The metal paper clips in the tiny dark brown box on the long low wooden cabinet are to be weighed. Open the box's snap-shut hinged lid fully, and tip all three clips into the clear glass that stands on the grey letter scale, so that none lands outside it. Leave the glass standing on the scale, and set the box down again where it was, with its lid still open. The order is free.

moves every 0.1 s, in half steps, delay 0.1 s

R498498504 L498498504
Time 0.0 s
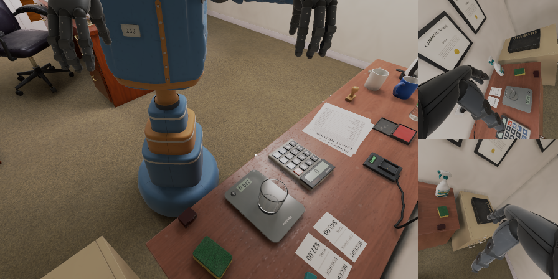C546 R442548361500600500495500400096t517487622i529606624m506607625r482607621e367520398 L550548376500600500505500600096t517513622i529394623m506393625r482393621e587540456

Rt507504501i500503499m500501500
Rt537526501i501512494m500509498r500504499
Rt558556488i503527483m500525493r499513495
Rt551581468i504532476m500533487r497527485
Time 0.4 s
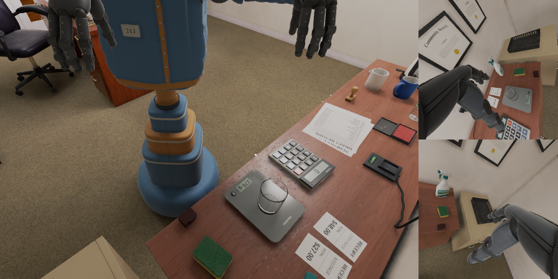C546 R442548361500600500495500400095t540501624i530612621m506613624r482609621e367520398 L550548376500600500505500600096t517513622i529394623m506393625r482393621e587540456

Rt512588454i503524481m500530484r497530480
Rt483565462m500521484
Rt480532482i501505494m500509491
Rt489509497i500501499m500501498r500503497
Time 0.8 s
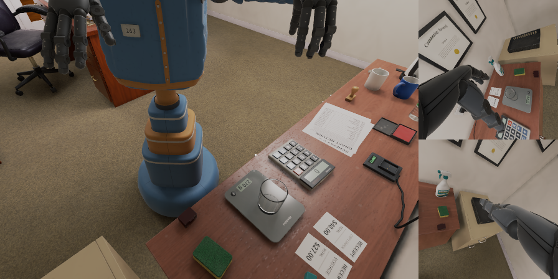C546 R442548361500600500495500400031t568596577i533639602m506649605r479641601e367520398 L550548376500600500505500600096t517513622i529394623m506393625r482393621e587540456

Rt496492507i497478517m500473517r501490508
Rt491478512i494444527m500428517r505452521
Rt480465511i492421521m500403482r508411501
Rt469456501i493432506m500425455r507414462
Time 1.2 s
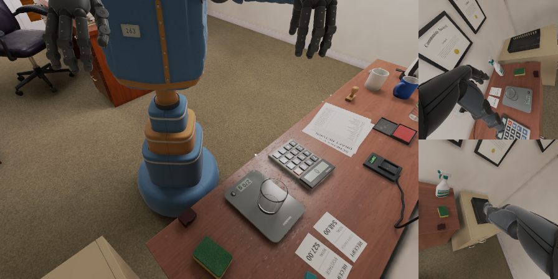C546 R442548361500600500495500400000t557587585i529603625m506598624r482611618e367520398 L550548376500600500505500600096t517513622i529394623m506393625r482393621e587540456

Rt470464494m500467456r503449448
Rt482480494
Rt490491495i500498500m500499494
Rt490497494i500505502r500500496
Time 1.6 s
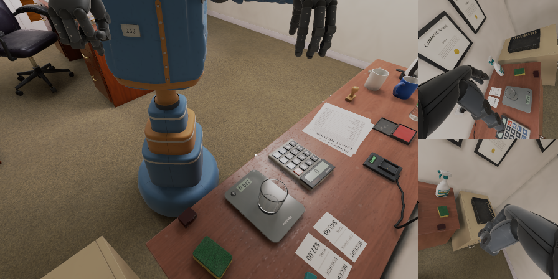C546 R442548361500600500495500400000t535549586i523541621m506544576r487540569e367520398 L550548376500600500505500600096t517513622i529394623m506393625r482393621e587540456

R496500503503500499500t491497494i500505502 L493504501498502499500
R495504504506502496500t491497495i500505502e496500500 L486514497499506497500e499512493
R495512504513504493500t491496496e492494503 L472530488498510495500e495524479
R495518506522506489500t491497496i501508503e492500503 L458546476496516494500
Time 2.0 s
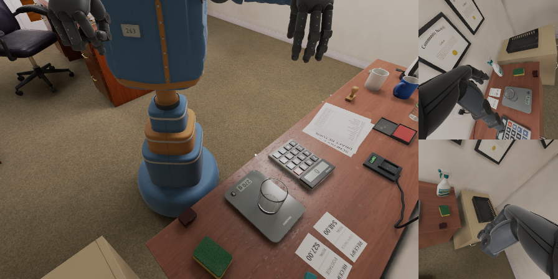C546 R441549361502600504494504400000t535545585i523537620m506544575r487540567e367520398 L548550375501600500508500600096t517513622i529394623m506393625r482393621e587541455

R494524508527506487500t491497497 L448558469495520493500
R494530508531506484500t492497498i501510504 L443566466496524491500
R493530510532508485500t492497496i501511505 L439570466494524490500
R492530512532508485500 L437570465494524490500r500501500
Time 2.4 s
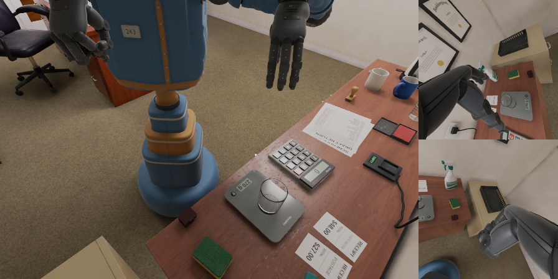C546 R441555363513596525491526404000t534544585i523536619m506544575r487540567e365523398 L537565367507600496524502597096t517513622i529394623m506393625r482393621e584552447

R494530512532508485500t493497497 L438570464494526490500t500497501i500501501m500501500r500502500
R495532511533508483500t493496496i501512505 L438570464494526490500t500493502i500504501m500502500r500505500
R493532510533508483500t493496497 L438570464496524491500t500496501m500505500
R493532510532508485500t493496496i501513505 L438568464496524491500t500492502i499508502r501506500
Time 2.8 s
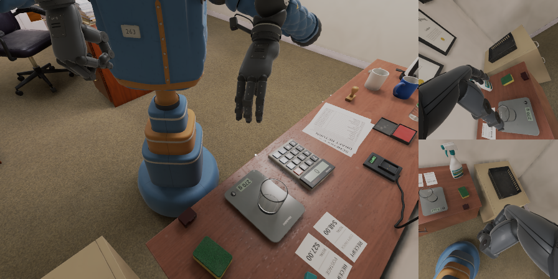C546 R440562365526584547490551414000t534542585i523538620m506544575r487540567e363531397 L524581358513599490542503590096t517509623i529397624m506394625r482397621e577564437

R493532510531508484500t496499497i501507502 L438570464494524490500t500498500i500504500m500502500r500502500
R494534512531508484500t498501498i500502501 L440572464494524490500t500498500i500501500r500504500
R494534512532508485500 L441572465494524490500t500492501i500502500m500503500r500504500
R494534512532508485500t498501498 L443572466494524490500t500499500i500502500r500502500
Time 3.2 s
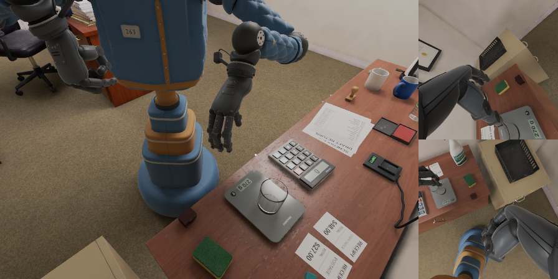C546 R440569368538567564492571430000t527541582i524549624m506544575r487540567e360540398 L510598349518597484559502581089t517504624i528401625m506398625r483401621e568574430

R494534512532508485500t498501499i500499500 L445574467495522493500t500497500i500504500m500505500r500505500
R494534512532508485500t498502499 L445576467495520493500t500499499i500503500m500506500r500505500
R494534512532508485500 L448578471495520493500i500504500r500505500
R494534512531508484500 L449578472496518494500t500497500i500504500m500505500r500505500
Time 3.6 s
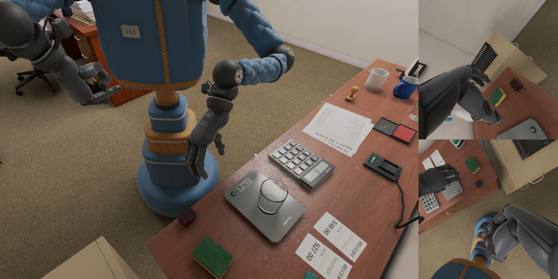C546 R439577371549544575497587451000t524543581i524548624m506544575r487540567e359550399 L498615341521595477572501570079t517500624i528406625m506404625r483407621e558583424

R495536513531508484500 L452580471496514494500t500496500m500505500r500505500
R495536513532508485500t499501500i500499500 L452582471496512495500t500496500i500504500m500505500r500505500
R495534513532508485500 L456578473496512495500t500496500i500504500m500505500
R496534516532508485500 L461570475497512496500t500496500i500504500m500505500
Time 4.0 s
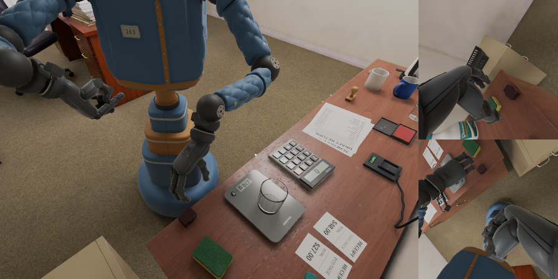C546 R439584373558518580506596474000t524544581i524547624m506544575r487540567e358560402 L488634334523593472579499561069t517496624i527410625m506410625r484413621e546589420

R496536516532508485500 L469554482497510496500i500501500m500501500
R496536516531508484500 L479536489t500490500i500505500m500503500
R498534517532508482500 L488518494498502499500t499499500i500501500m500501500
R496534516533508483500 L496504500t500495500i500503500m500503500
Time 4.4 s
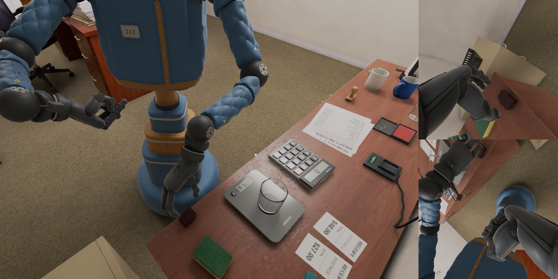C546 R438592376563491577517598498000t523544581i523547624m506544575r487540567e359570405 L482645329524592470582497557059t517489624i527415625m506414625r484414621e537592418

R496534516532506485500 Lt500504500i500499500m500499500
R498534517532506485500 Lm500499500
R499532515530508486500 Lm500499500
R499530515527508487500
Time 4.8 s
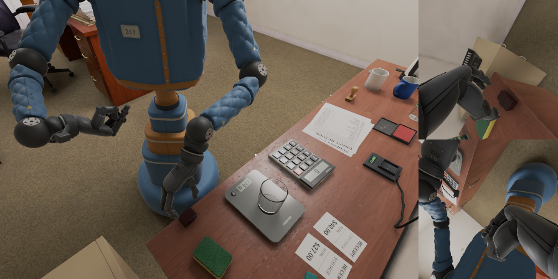C546 R438599379565464567529593521000t523544581i523547624m506544575r487540567e361579409 L481646329524592470583497556061t517491624i527415625m506414625r484414621e536592417

R498522513522506489500
R499514511514504494500
R499506506508502497500
R500502504
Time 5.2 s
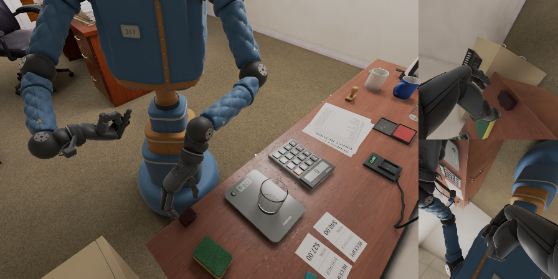C546 R437603380565451558537587533000t523544581i523547624m506544575r487540567e363585413 L481646329523592470583497556062t517492624i527414625m506414625r484414621e536592417

hold
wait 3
R498496504
R498494504 L498494504
R500494504
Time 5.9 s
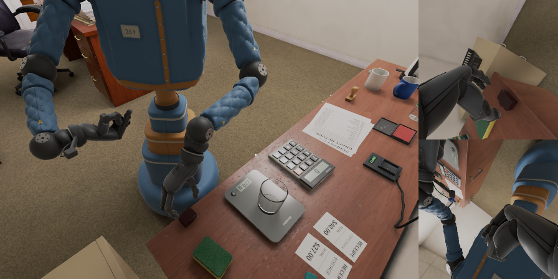C546 R437603380564450558537587533000t523544581i523547624m506544575r487540567e363586413 L481646329523592470583497556062t517492624i527414625m506414625r484414621e536592417

hold
hold
hold
L502508501
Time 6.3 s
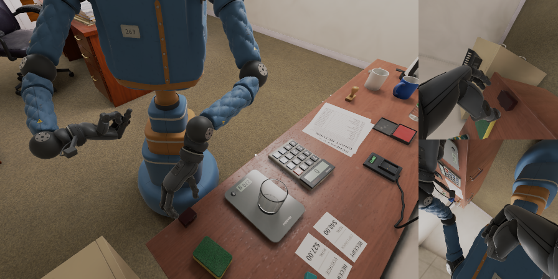C546 R437603381564450558537587533000t523544581i523547624m506544575r487540567e363586414 L481645329523592470583497556062t517492624i527414625m506414625r484414621e536592417

L504522497
L505538494
L506548492499502502500
L506550492
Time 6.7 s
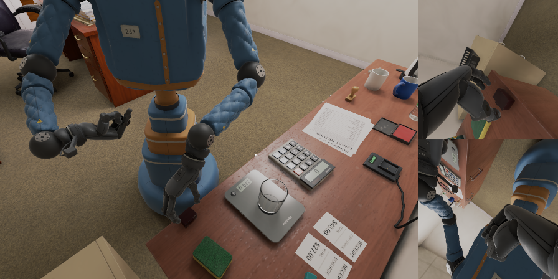C546 R437603381564450558537587533000t523544581i523547624m506544575r487540567e363586414 L482652328523592470583497556062t517492624i527414625m506414625r484414621e535593417

L506544492
L505532494
L504522497
L503514499
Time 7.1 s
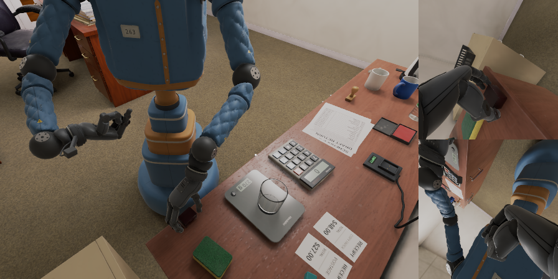C546 R437603380564450558537587533000t523544581i523547624m506544575r487540567e363586413 L484661326523592469583498555062t517492624i527414625m506414625r484414621e531594417

L502508501
L499502502
hold
hold
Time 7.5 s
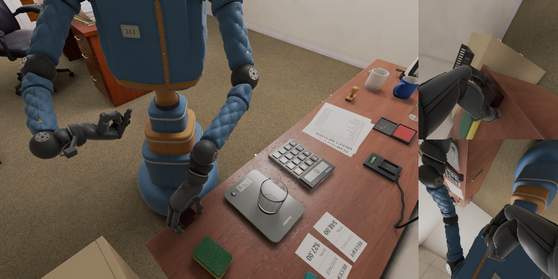C546 R437603381564450558537587533000t523544581i523547624m506544575r487540567e363586414 L484664326523592469583498555062t517492624i527414625m506414625r484414621e529595416

Lt500498500i500502500m500503500r500503500
Lt500493500i499507500m500508500r501508500
Lt500489500i499511500m500512500r501512500
Lt500490500i499511500m500512500r501512500
Lt500501500i500501500m500501500r500505500
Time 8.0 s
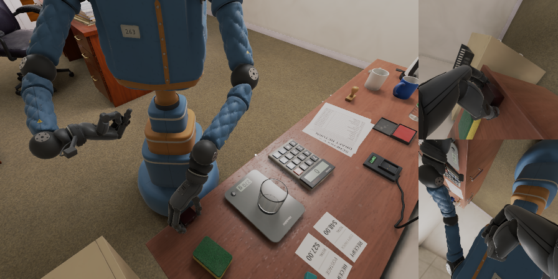C546 R437603380564450558537587533000t523544581i523547624m506544575r487540567e363586414 L484664326523592469583498555048t517487624i527421625m506423625r485423621e529595416

Lt501491499i500505499m500499499
Lt502479496i499510498m500501498
Lt502472494i499515497m500505498
Lt503475495m500506499
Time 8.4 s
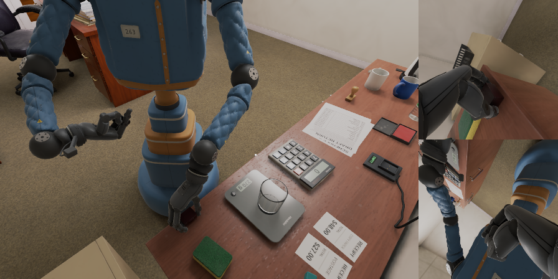C546 R437603380564450558537587533000t523544581i523547624m506544575r487540567e363586413 L484664326523592469583498555046t516484624i526421625m506423624r485426621e529595416

Lt503474494i498520496m500510498r500503500
Lt504474494m500511498
Lm500510498r500503500
hold
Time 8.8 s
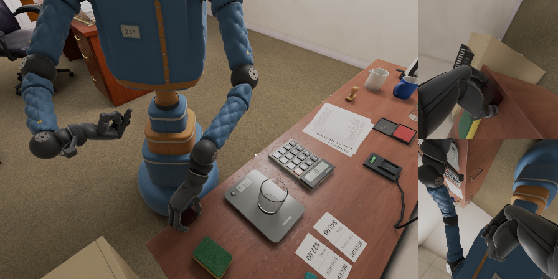C546 R437603380564450558537587533000t523544581i523547624m506544575r487540567e363586414 L484664326523592469583498555045t515484623i526421625m506424624r485429621e529595416

hold
L499488502
L499478502
L500460504500502500500
L500446509500504500500
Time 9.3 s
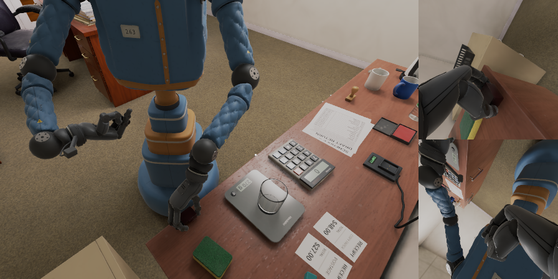C546 R437603380564450558537587533000t523544581i523547624m506544575r487540567e363586414 L484662326523592469583498555045t516484623i526421625m506424624r485429621e530594416

L496438521498510499500t505473494
L490438533497520496500
L487444547497528496500
L485448555496532498500
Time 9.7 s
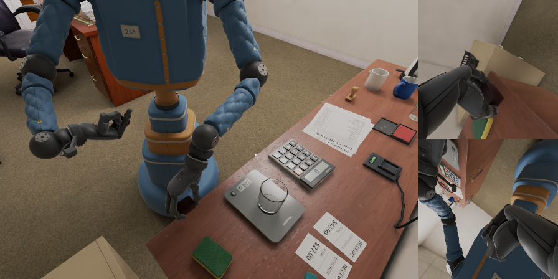C546 R437603381564450558537587533000t523544581i523547624m506544575r487540567e363586414 L483649330521592466588498548045t516484624i526421625m506424624r485429621e538592418

L483450559496534498500
L483452559495536497500e541472508
L484454557495536497500e538470506
L486454558496536498500e533476506
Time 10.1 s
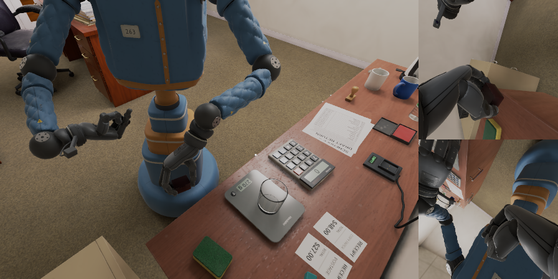C546 R437603380564450558537587533000t523544581i523547624m506544575r487540567e363585414 L479638342513590458597497524045t517484624i526421625m506424624r485429621e548588421

L483456559496536498500
L484456557494536499500
L484456557496536500500
L484458557496534498500
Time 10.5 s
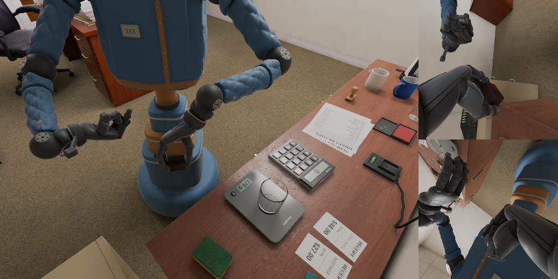C546 R437603381564450558537587533000t523544581i523547624m506544575r487540567e363585413 L475629354502588452600496497045t517484624i526421625m506424624r485429621e556583423

L484460557496534500500
L484462557495536502500
L486464558495536502500
L484464557496534500500
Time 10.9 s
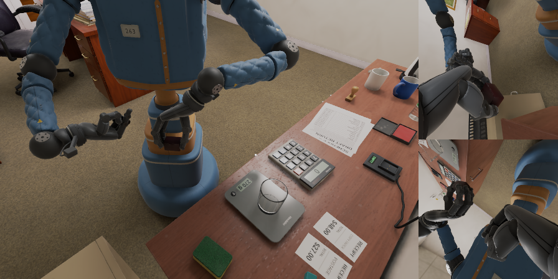C546 R437603381564450558537587533000t523544581i523547624m506544575r487540567e363585413 L471620366488586450595495470045t517484624i526421625m506424624r485429621e561578424

L485464555496534500500
L484464557495536502500
R504498509 L484468557495536502500
R511498514 L484470557496534503500
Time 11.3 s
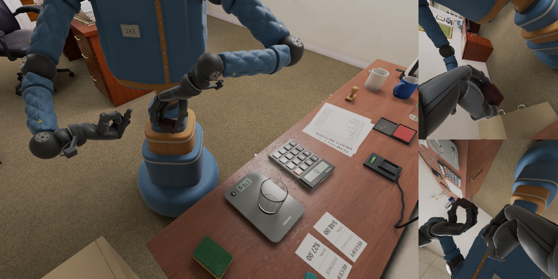C546 R437603380564450558537587533000t523544581i523547624m506544575r487540567e363585413 L468613379474584451584494446045t517484624i526421625m506424624r485429621e563575425

R519502521 L484470557496534503500
R527504527 L485470555496536503500
R532504530 L486474554495534504500
R530502529501500498500 L486476549495530504500
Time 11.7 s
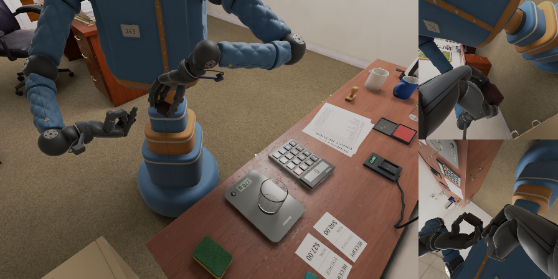C546 R442604385564450558537587533000t523544581i523547624m506544575r487540567e363588415 L464606391460581458566493425045t517484624i526421625m506424624r485429621e564574424

R522500523 L490482537497522501500
R514500516 L492486525499516502500
L495492513500508500500
hold
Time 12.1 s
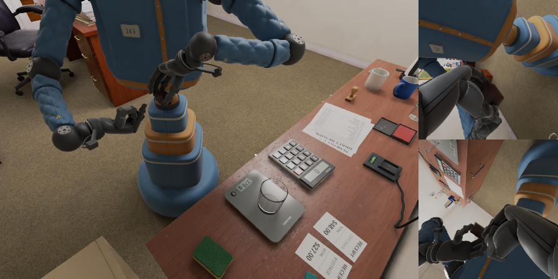C546 R447605389564450558537586534000t523544581i523547624m506544575r487540567e364590417 L461602400451579464551493415045t517484624i526421625m506424624r485429621e563573423

L499498502500500500500t505473494
hold
hold
R510498516498504499500
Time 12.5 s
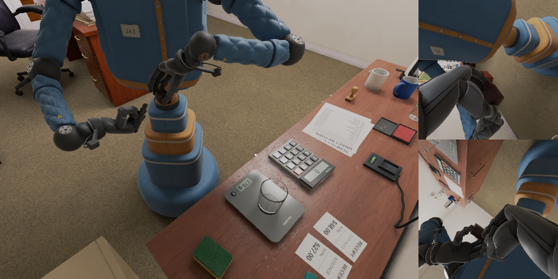C546 R447605389564450558537586534000t523544581i523547624m506544575r487540567e364590417 L461602400451579464551493414045t518484624i526421625m506424624r485429621e563573423

R521500529498508499500
R525500531
R524498524
R521496520
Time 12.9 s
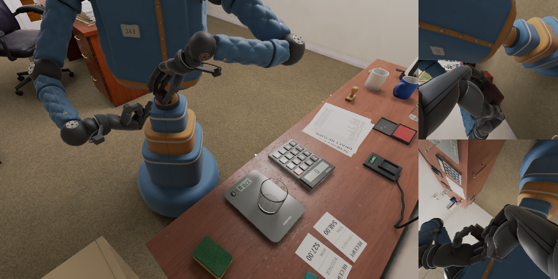C546 R451605394566450556539586532000t523544581i523547624m506544575r487540567e362593421 L461602400451579464551493414045t518484624i526421625m506424624r485429621e563573423

R516494517
R511490513
R509488509
R505484507i500499500
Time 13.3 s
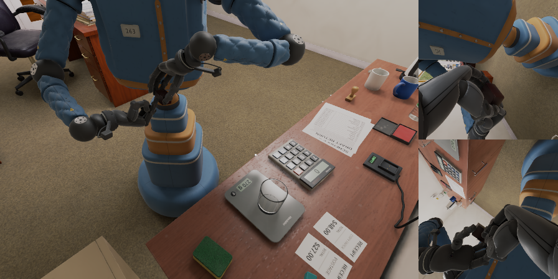C546 R455604397566450556539586532000t523544581i523547624m506544575r487540567e362594421 L461602400451579464551493414045t518484624i526421625m506424624r485429621e563573423

R503482508
R504482506i500501501 L499498502
R504484506 Lt502472494
R502484505
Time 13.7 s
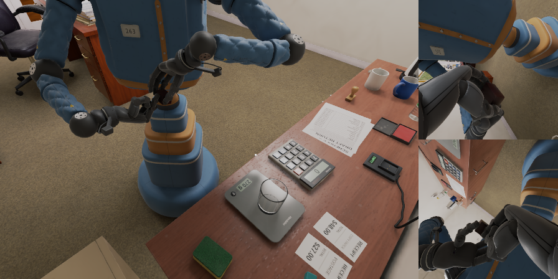C546 R456601398566450556539587532000t523544581i523546624m506544575r487540567e362594421 L461602400451579464551493414045t518484624i526421625m506424624r485429621e563573423

R502482505i500501500
R504480505i500502501
R506480505499500497500i500502501
R506480505
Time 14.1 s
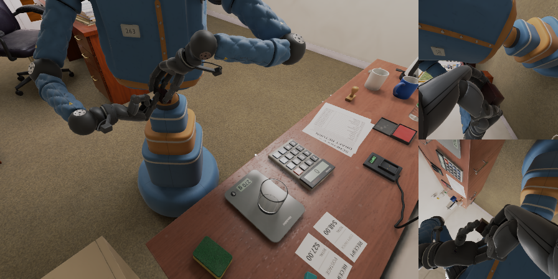C546 R456599398566450556538587532000t523544581i524550625m506544575r487540567e361593421 L462601401451579464551493414045t517484624i526422625m506424624r485429621e563573423

R505480507i500497499
R505482507i500495498
R505484507
Ri499492497
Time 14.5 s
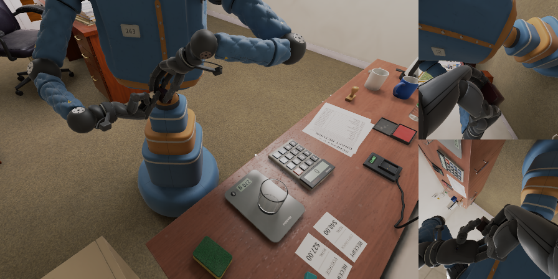C546 R456598398567451556538587531000t523544581i524552626m506544575r487540567e360593421 L462601401450579464551492414045t516484624i526422625m506424624r485429621e564573423

Ri499490496
Ri499489496
R506482505i499489496
R508478506i499489496 Lt506472494i499518497
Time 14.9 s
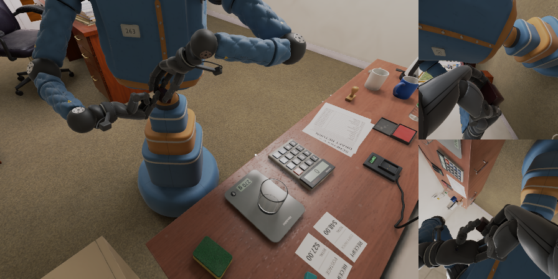C546 R456598398567451556538587531000t523544581i524551625m506544575r487540567e360593421 L462601401450579464551492414045t515484624i526422625m506424624r485429621e564573423

R507476508i499492497
R505476507i499491496
hold
R506480505i499491497
